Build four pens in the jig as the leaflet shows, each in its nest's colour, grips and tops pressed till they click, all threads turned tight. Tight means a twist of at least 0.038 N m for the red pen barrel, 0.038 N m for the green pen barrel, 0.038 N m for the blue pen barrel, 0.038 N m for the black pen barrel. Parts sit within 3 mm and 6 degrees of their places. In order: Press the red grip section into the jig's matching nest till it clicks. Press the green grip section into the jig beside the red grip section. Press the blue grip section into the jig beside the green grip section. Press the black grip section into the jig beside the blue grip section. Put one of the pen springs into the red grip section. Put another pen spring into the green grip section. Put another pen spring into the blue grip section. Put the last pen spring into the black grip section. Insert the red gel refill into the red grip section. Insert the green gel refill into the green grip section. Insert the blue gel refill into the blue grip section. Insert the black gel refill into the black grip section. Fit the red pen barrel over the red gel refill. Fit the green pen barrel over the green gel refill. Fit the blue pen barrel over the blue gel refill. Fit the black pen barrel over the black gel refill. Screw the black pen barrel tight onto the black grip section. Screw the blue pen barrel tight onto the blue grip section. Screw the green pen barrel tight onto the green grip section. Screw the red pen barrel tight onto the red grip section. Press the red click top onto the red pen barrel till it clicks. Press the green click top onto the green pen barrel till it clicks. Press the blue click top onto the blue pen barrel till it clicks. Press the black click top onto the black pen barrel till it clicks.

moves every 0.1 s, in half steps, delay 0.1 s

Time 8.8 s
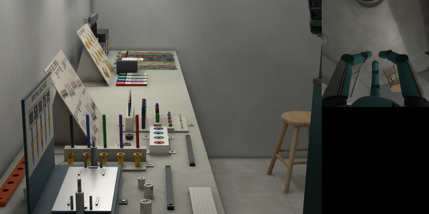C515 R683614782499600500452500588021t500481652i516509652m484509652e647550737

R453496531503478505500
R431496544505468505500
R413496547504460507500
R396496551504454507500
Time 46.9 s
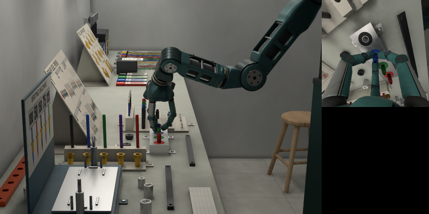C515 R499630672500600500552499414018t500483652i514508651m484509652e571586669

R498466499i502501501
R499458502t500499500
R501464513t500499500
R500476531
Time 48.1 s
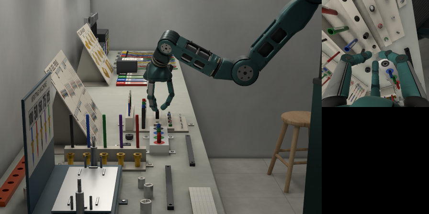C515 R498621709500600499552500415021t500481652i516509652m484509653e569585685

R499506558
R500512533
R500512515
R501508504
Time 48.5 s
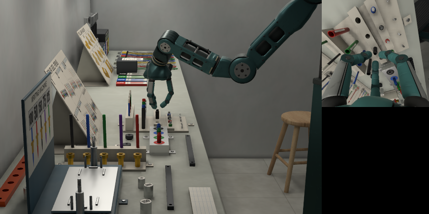C515 R498623717500600500552500414021t500481652i516509652m484509653e569585689

hold
hold
hold
R500512500
R500524500
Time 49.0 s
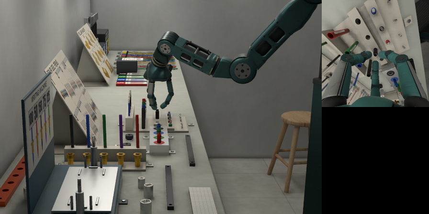C515 R498624717500600500552500414021t500481652i516509652m484509653e569585689

R502530499
R500526500t500502500i498499500m503498500
R500520500t500505500i496498500m505497500
R500510500
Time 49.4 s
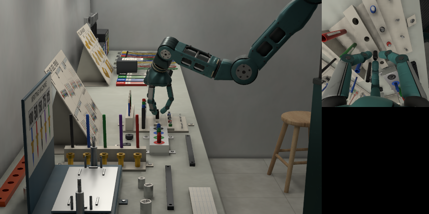C515 R498629717500600500552500414018t500482652i515509652m485509653e570586689

Rt500505500i496497500m505497499
Rt500505500i496497500m505497500
R500502500t500501500i499500500m501499500
Rt500503498i495497497m505497497
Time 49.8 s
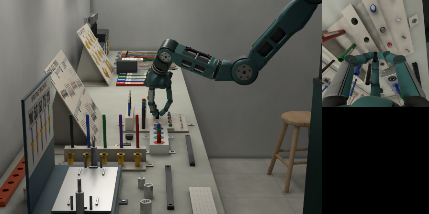C515 R498630717500600500552500414010t500487653i512507653m489506654e570586689

R500504500i494497496m506496495
Rt500504498
Rm505497497
hold
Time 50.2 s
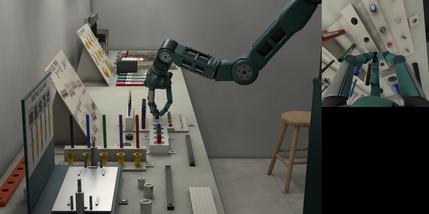C515 R498630717500600500552500414008t500487652i511506652m490506652e570586689

hold
R500492500
R500480500
R500460500
R501446498
R503446490501500504500
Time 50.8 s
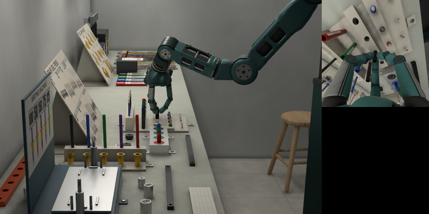C515 R498627717500600500552500414008t500487652i511506652m490506652e570585689

R504460476499500510500
R507478450499500512500
R509492426499500512500
R512500406501500513500
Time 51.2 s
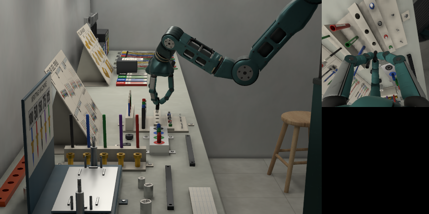C515 R498618712494600500552503414008t500487652i511506652m490506652e571587687

R514502398501500513500
R515500405499500512500
R513502419499500512500
R508508446
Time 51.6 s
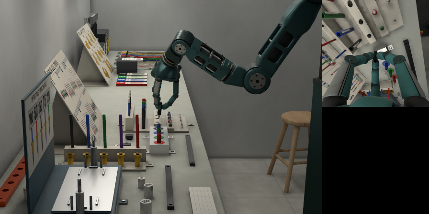C515 R501618690483599500551509414008t500487652i511506652m490506652e580592676

R504514470
R499512487t500504498i496497498m504497498
R499508496
hold
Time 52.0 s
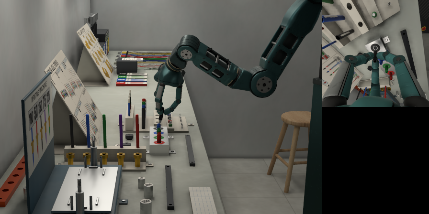C515 R502620684481598500551510414008t500487652i511506652m490506652e581593675

hold
R502500501
hold
R500502500
R499508502
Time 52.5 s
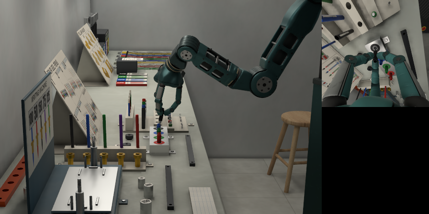C515 R502620684481598500551510414009t500487652i511506652m489506652e581593675

R499514504
R497520503
R494522500499500502500
R494522498
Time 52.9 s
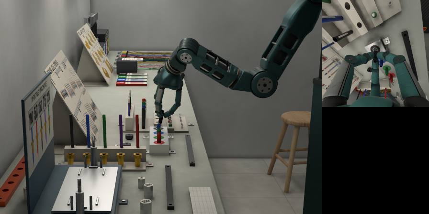C515 R501623685481598500551510414009t500487652i511506652m489506652e582593675

R494520498
R496514499
R498508501
R502506501
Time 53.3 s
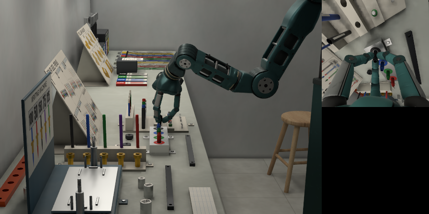C515 R500627684481598500551510414009t500487652i511506652m489506652e582594675

R506504502
R504504499
R502506501
R498506499499500496500
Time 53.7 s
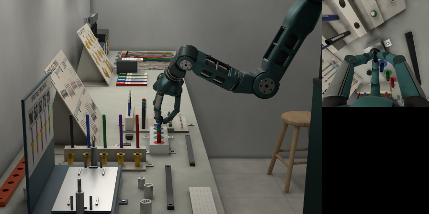C515 R501628684480598500551510414009t500487652i511507652m489506652e583594675

R496506501500500492500
hold
hold
hold
